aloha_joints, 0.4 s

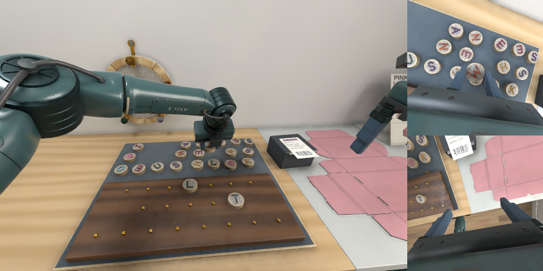R joints 140 79 -106 113 -73 111 -144, 352 -383 229, 13 -1 -99, 0 -100 1, 110. L joints 111 -4 -114 70 -89 68 -99, 571 -60 87, 46 5 -89, 10 -100 0, 40. Torso joints 263. Base. Camera 119 -7 413, 85 -6 -53, -7 -100 0
[1.939, -0.070, -1.994, 1.230, -1.548, 1.190, -1.735, 0.37, 2.446, 1.377, -1.852, 1.973, -1.269, 1.931, -2.511, 1.00, 0.263, 0.000, 0.000, 0.000]

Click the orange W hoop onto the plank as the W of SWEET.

[2.011, 0.178, -1.983, 1.650, -1.626, 1.076, -1.822, 0.27, 2.446, 1.377, -1.852, 1.973, -1.269, 1.931, -2.510, 1.00, 0.263, 0.000, 0.000, 0.000]
